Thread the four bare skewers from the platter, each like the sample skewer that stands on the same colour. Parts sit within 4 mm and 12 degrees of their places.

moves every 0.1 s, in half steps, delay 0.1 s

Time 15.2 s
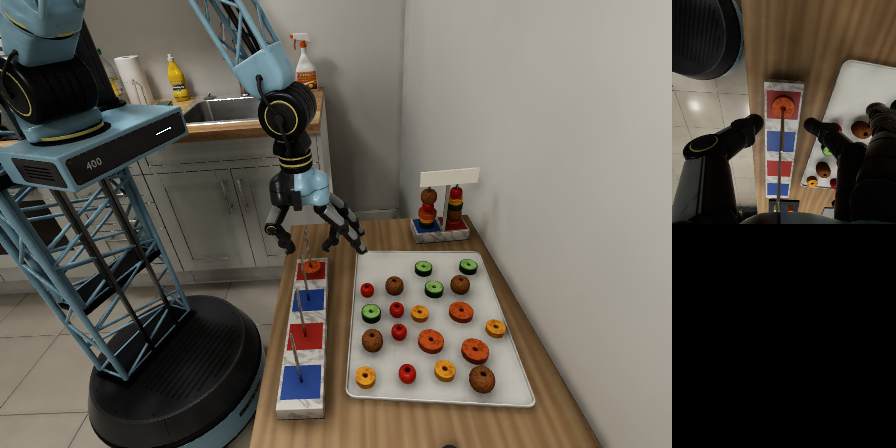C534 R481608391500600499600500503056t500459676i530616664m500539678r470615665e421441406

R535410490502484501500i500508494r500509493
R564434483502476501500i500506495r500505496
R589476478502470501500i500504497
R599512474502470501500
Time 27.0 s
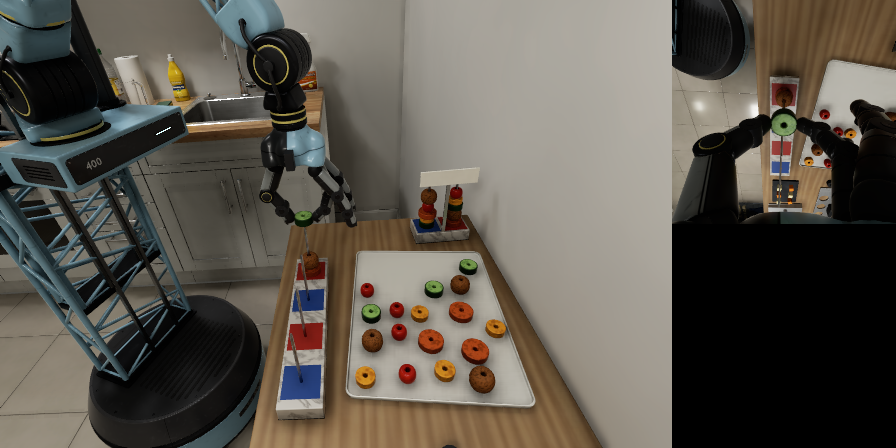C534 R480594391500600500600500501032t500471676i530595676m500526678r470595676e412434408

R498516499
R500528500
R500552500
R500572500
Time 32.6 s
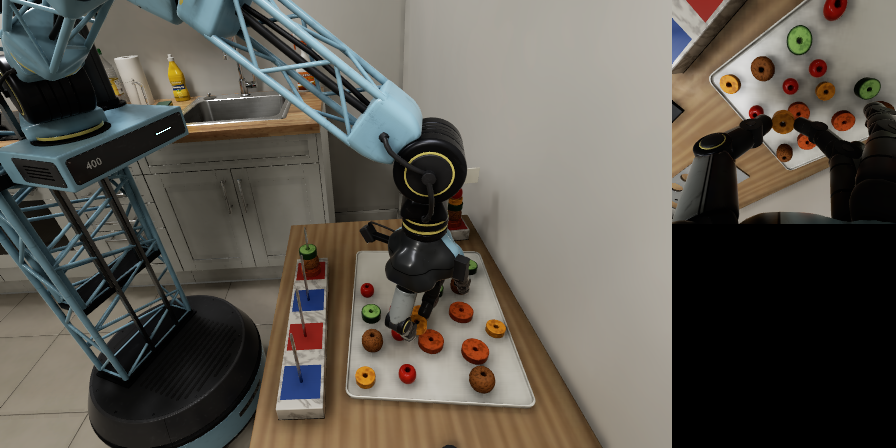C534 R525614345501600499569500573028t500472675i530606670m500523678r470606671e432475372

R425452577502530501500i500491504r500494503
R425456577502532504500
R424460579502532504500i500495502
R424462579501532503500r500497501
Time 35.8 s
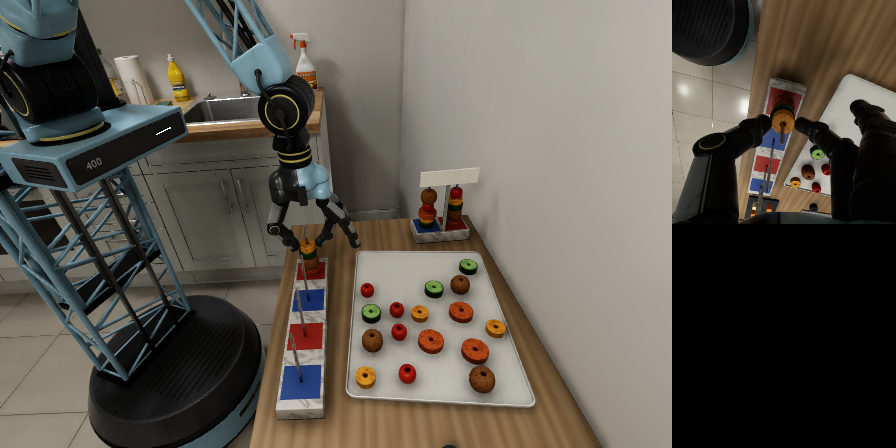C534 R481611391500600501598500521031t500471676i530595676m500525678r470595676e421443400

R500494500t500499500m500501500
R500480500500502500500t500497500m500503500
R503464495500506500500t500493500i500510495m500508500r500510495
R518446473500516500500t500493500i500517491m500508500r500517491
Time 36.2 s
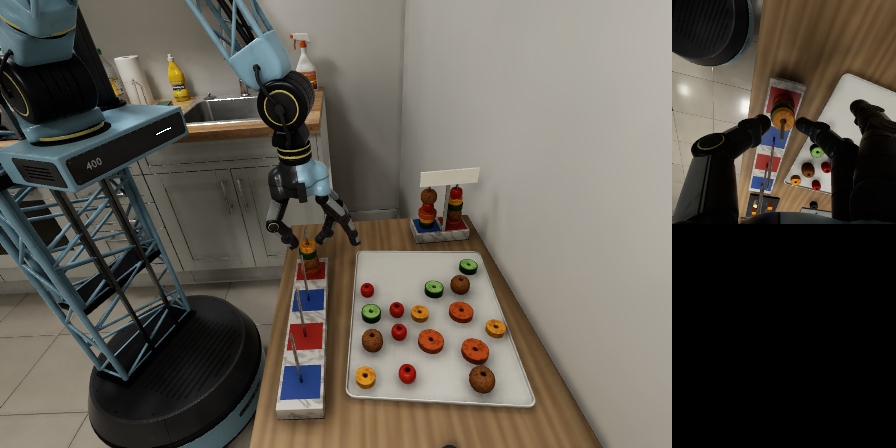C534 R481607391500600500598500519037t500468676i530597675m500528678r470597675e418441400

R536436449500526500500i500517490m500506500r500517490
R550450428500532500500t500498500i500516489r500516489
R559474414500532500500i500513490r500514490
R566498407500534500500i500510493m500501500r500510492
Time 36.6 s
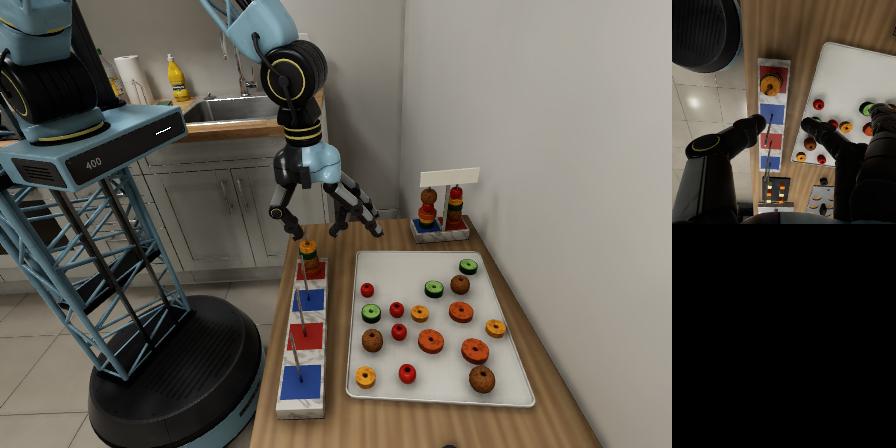C534 R490597377500600500600500498047t500463676i530618662m500534678r470619662e417441398

R566512407500536500500i500506495
R564522408499536502500r500503498
R563530409498536499500i500501499
R561540411498536499500e545570461
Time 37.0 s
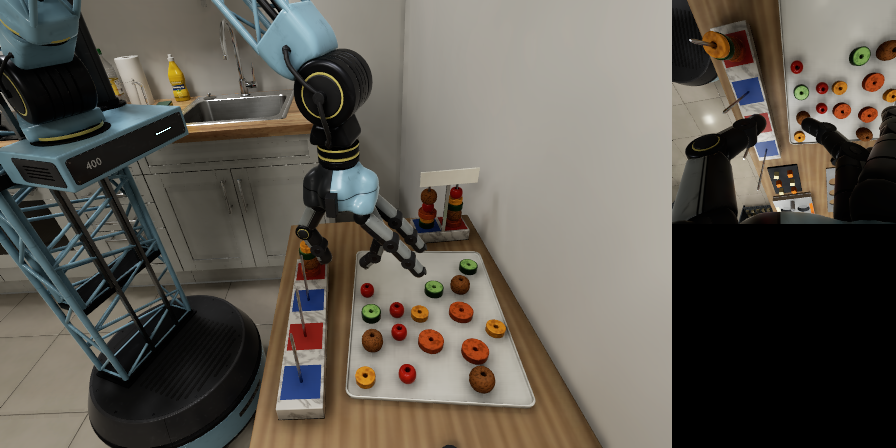C534 R504600357499600501596501471048t500463676i530624657m500535678r470625657e427453390

R559546414498536499500
R557554418498536499500
R556560422498534499500
R552566429497532498500
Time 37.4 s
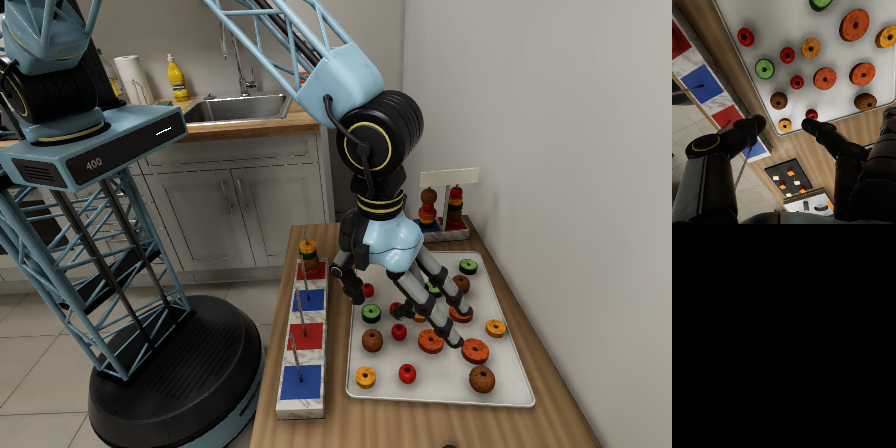C534 R516611339499600501585502447048t500463676i530624657m500535678r470625657e437471382

R545570436498528496500
R532560456498522496500
R519542472497514498500
R509520489
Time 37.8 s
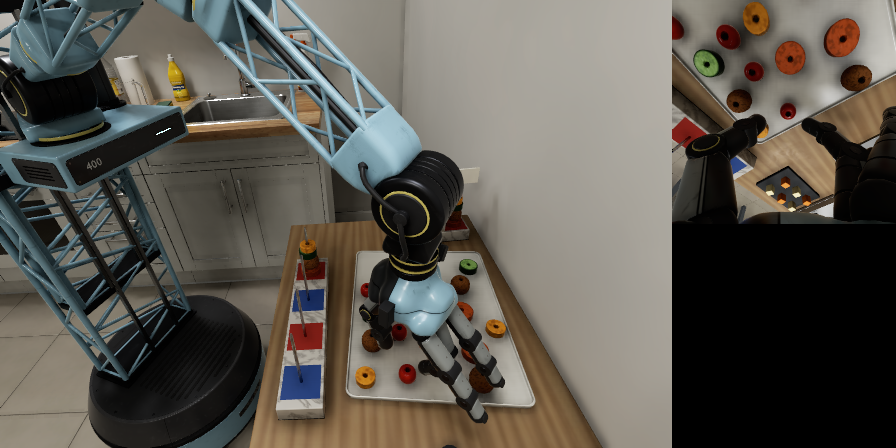C534 R523623329499600501575501434048t500463676i530624657m500535678r470625657e443487378

hold
hold
hold
R501524503t500502500m500498500
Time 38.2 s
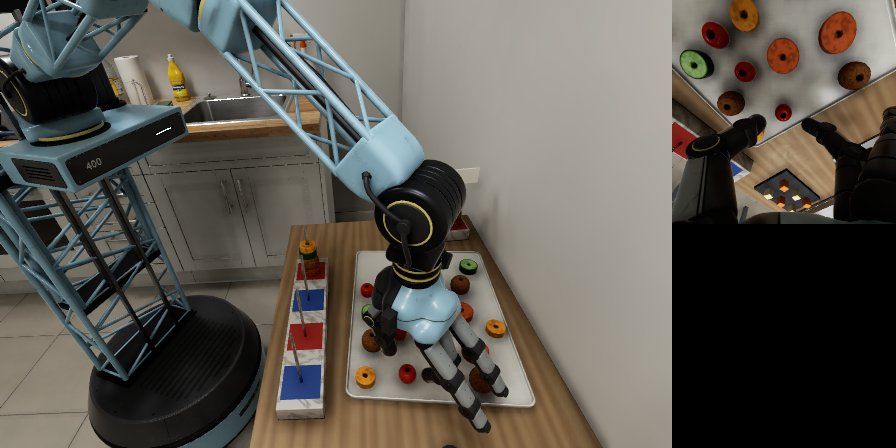C534 R524624328500600500575500433048t500463676i530624657m500535678r470625657e444487378

R500548500t500505500m500495500
R500548500t500508500m500491500
R500530500t500510500m500490500
R499510502501500498500t500512500m500489500
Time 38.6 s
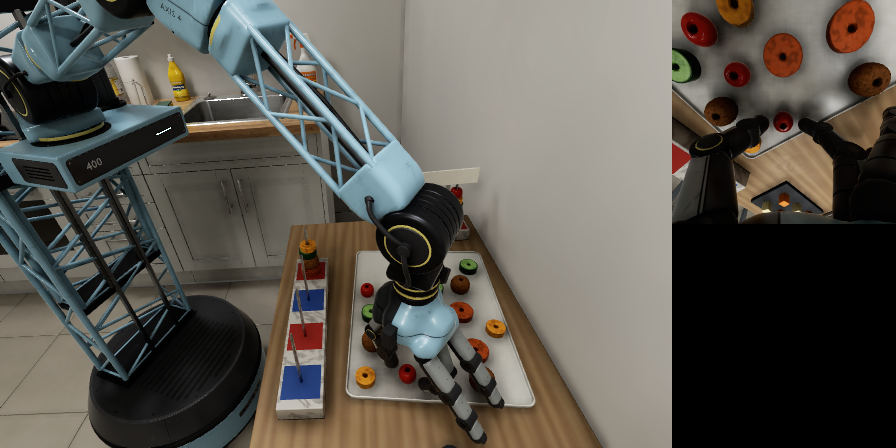C534 R524633329500600500575500433033t500470676i530624657m500527678r470625657e446493377

R500504500t500501500m500498500
Rt500503499i500498502m500494498r500497502
R500500500t500505498i500493506m500490497r500493506
R499486502500498500500t500507498i500493506m500489496r500493506
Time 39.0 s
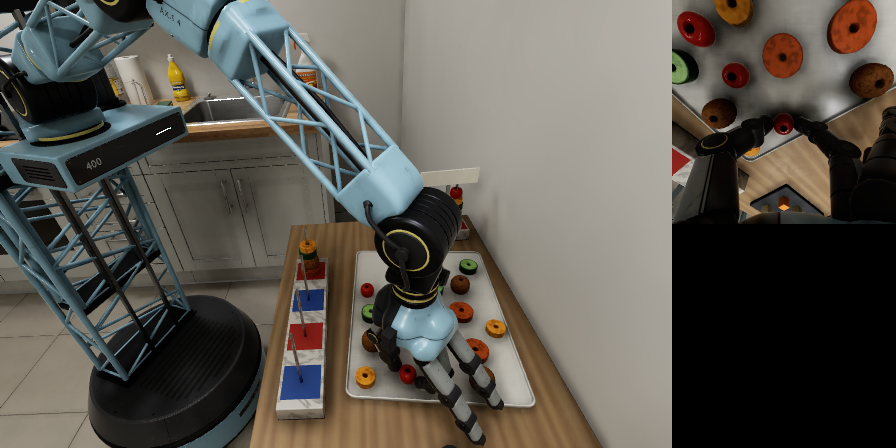C534 R524633329500600501575500433025t500474676i530622659m500522678r470621659e446493376

R496466507500496500500t500508498i500492506m500489497r500492506
R482442524500488500500i500492506r500492506
R468426544500480500500i500492506r500492506
R457424561500476500500i500492505r500492505
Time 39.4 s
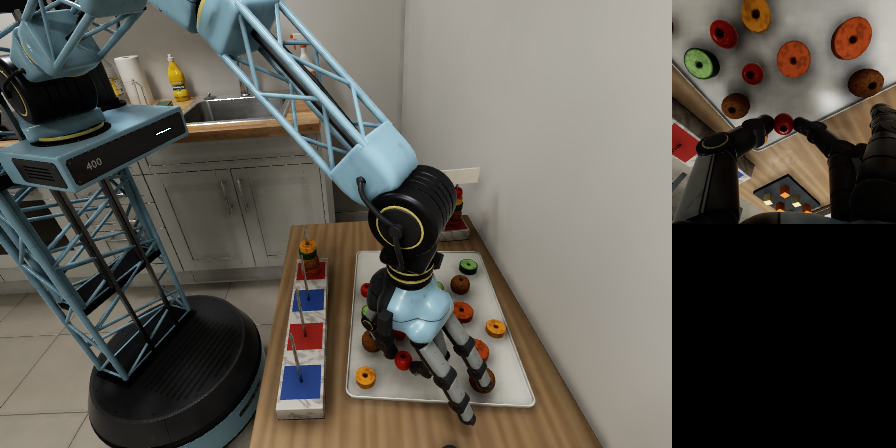C534 R520622333501600500580500440023t500475675i530612667m500522678r470612667e441482379

R451432573500474500500i500492505m500489496r500492505
R445440579501472503500i500492505r500492505
R444444581501472503500i500492505r500492505
R443448582501472503500
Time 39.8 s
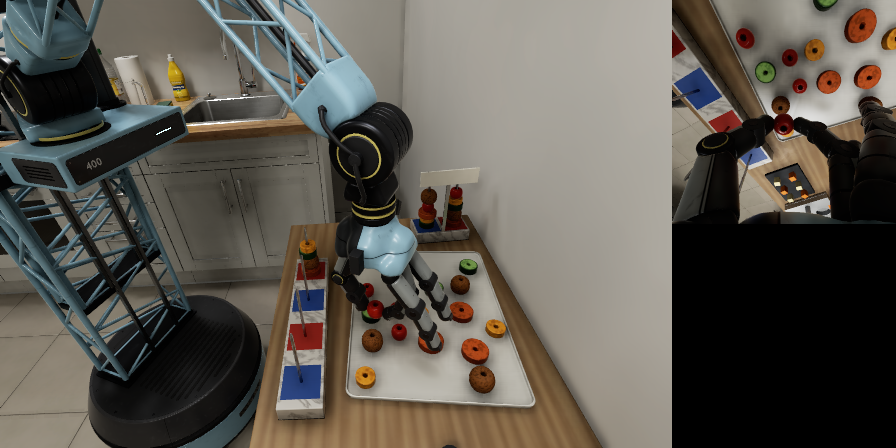C534 R508608352501600499591499459023t500475676i530601674m500522678r470601674e432462387

R441452581502472501500
R440456583502472501500
R439460584502472504500
R440464587501472503500
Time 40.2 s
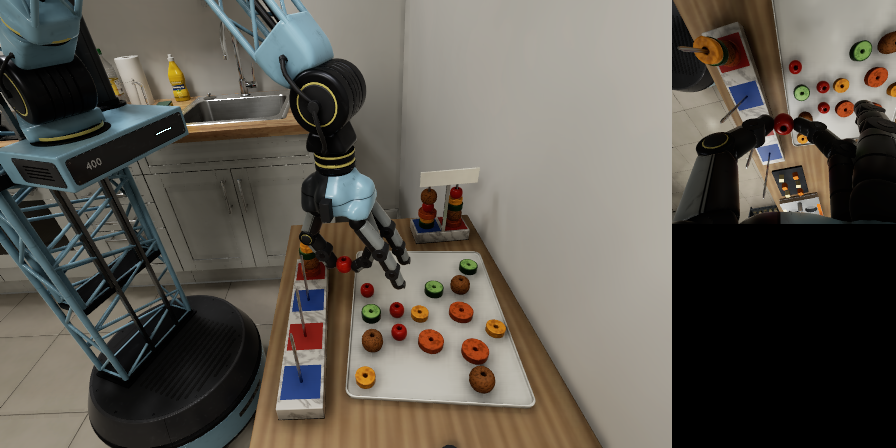C534 R497600367501600500597499477023t500475676i530599675m500522678r470599675e422446395

R439468589501472503500
R440472587502474501500
R442480579503478502500
R456492562502484501500
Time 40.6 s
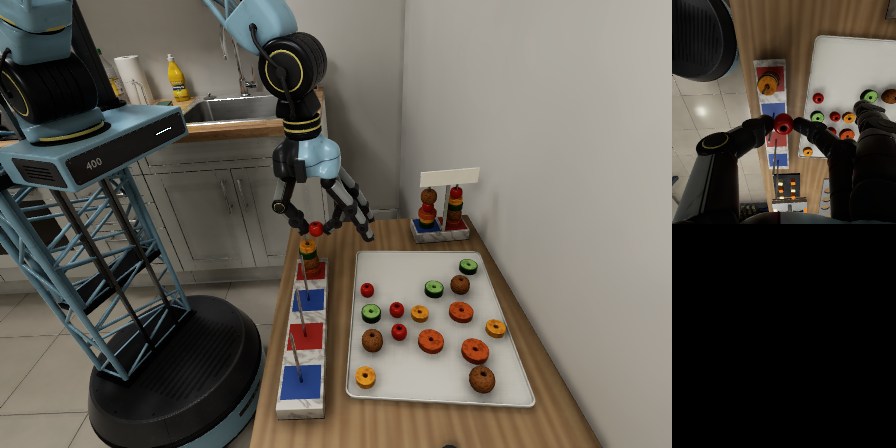C534 R484594386501600500600499496023t500475676i530599675m500522678r470599675e413436404

R471500541501490503500
R487502520
hold
R500500500
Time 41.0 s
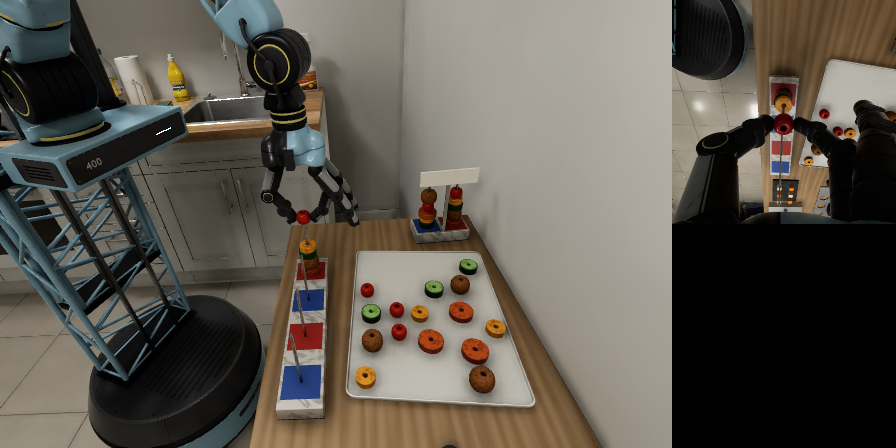C534 R480594391500600500600500500023t500475676i530599675m500522678r470599675e411434406

hold
hold
R500504500
R500508500
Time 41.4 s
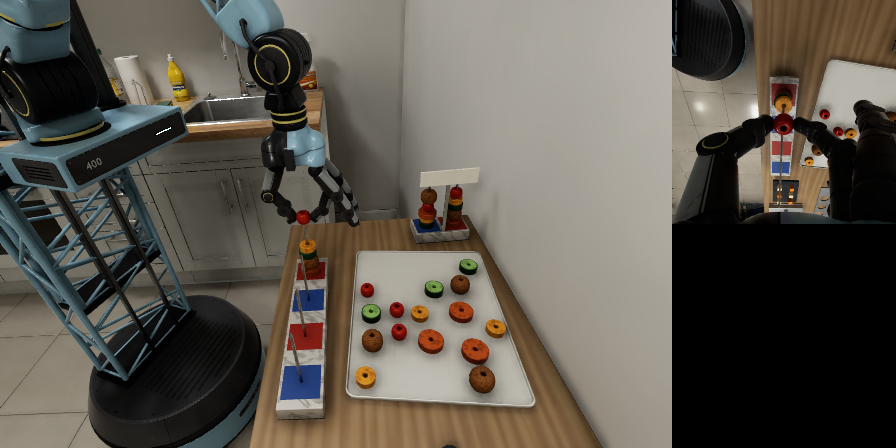C534 R481594391500600500600500500023t500475676i530599675m500522678r470599675e411434406

R500518500
R500526500
R498534499
R498538499
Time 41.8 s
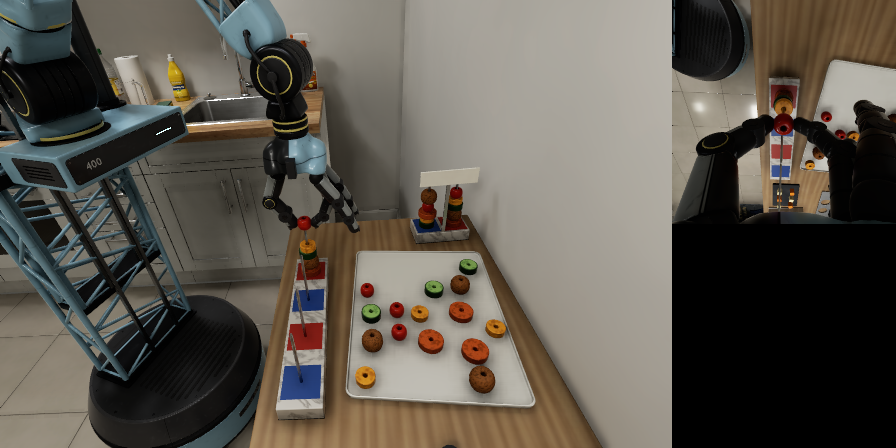C534 R481599391500600500600500500023t500475676i530599675m500522678r470599675e415437405

R498538499
R500534500
R500520500
hold
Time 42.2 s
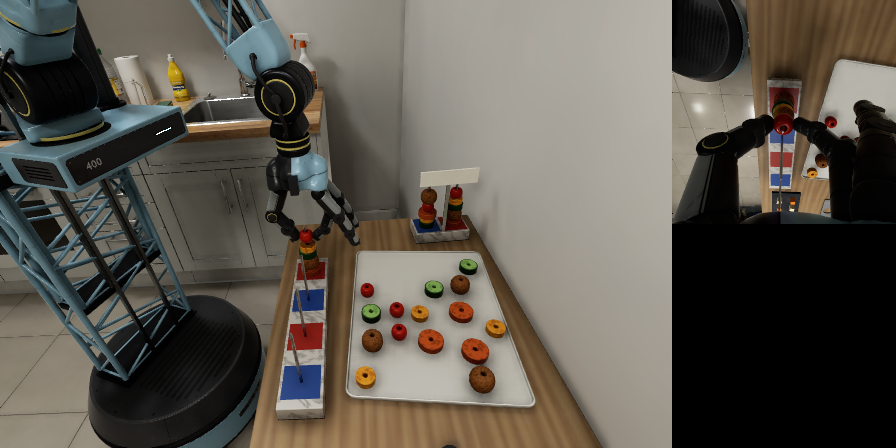C534 R481606391500600500600500500023t500475676i530599675m500522678r470599675e419440404

hold
hold
R502504501t500505498m500492497
R500506500t500502499m500497499
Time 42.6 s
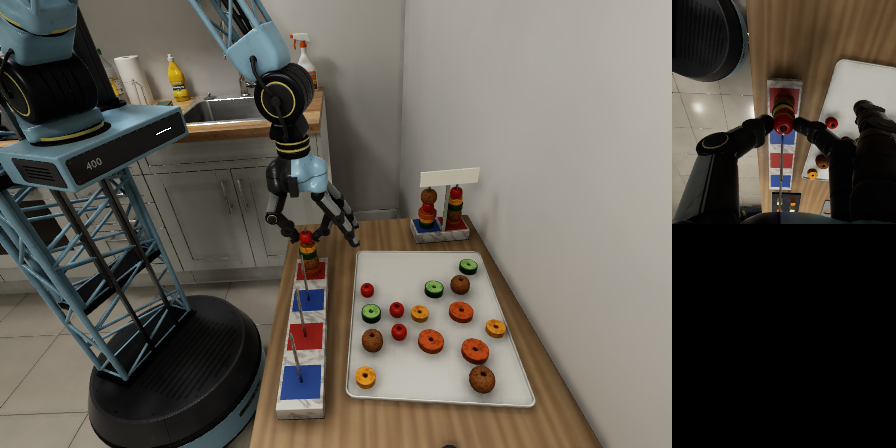C534 R481607391500600500600500500023t500475675i530599675m500522678r470599675e419440404

R500506500t500499500m500501500
hold
R500498500t500499500
R500494500t500499500m500501500
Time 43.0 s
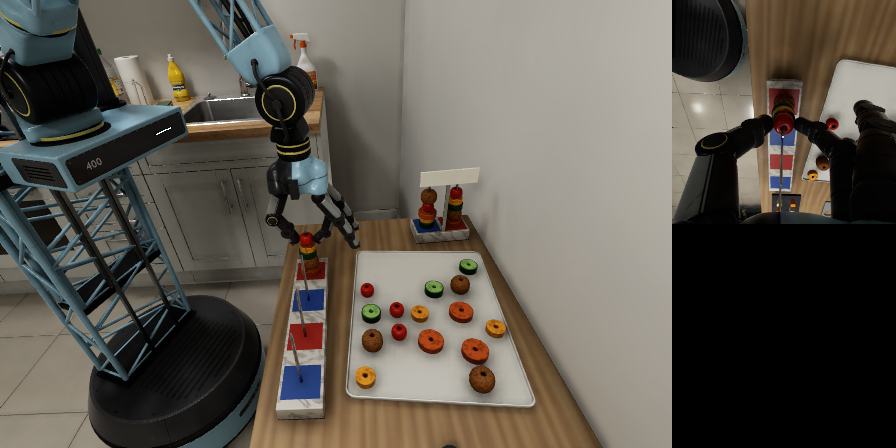C534 R481607391500600500600500500026t500474676i530599675m500523678r470599675e420441404

R500480500500498500500t500497500m500503500
R506464499500494500500t500492500i500508495m500508500r500509495
R525442495500482500500t500490500i500514491m500510500r500514491
R550434490500472500500t500489500i500515490m500511500r500518488e475488483
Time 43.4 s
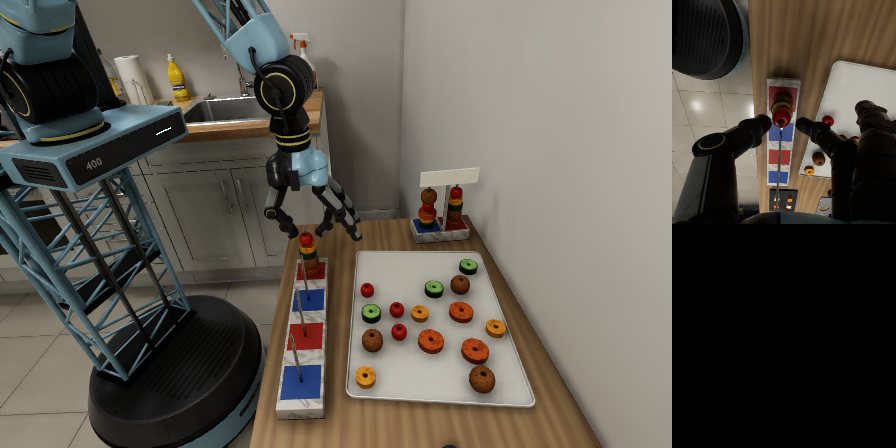C534 R484598390500600500600500509043t500466676i530609669m500532678r470609669e416438404

R577450482500464500500t500491500i500516489m500509500r500516488e502510472
R595480477502462501500i500512491r500512491e531536468
R603506479502462501500t500497500i500508493r500507494e549554466
R600522480500462500500
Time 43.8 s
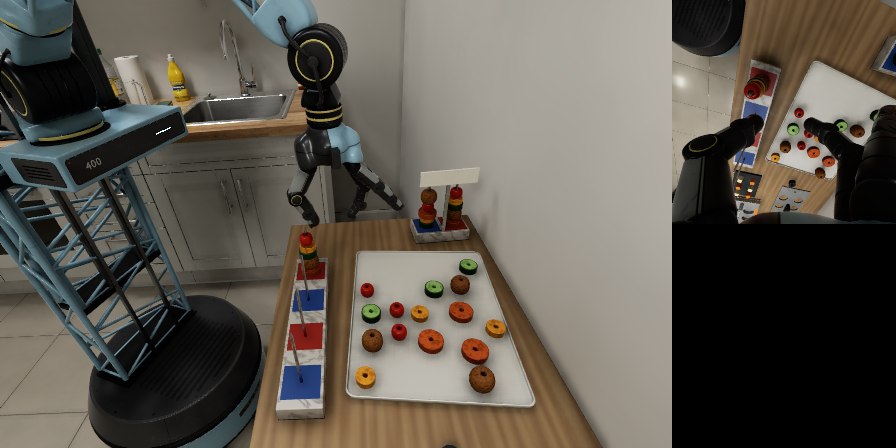C534 R501594387499600500594501533056t500459676i530621660m500539678r470623659e420444398

R593530480499460497500i500505496r500502498
R590538480499460497500i500503497
R589544482500462500500
R586550483500462500500i500505496
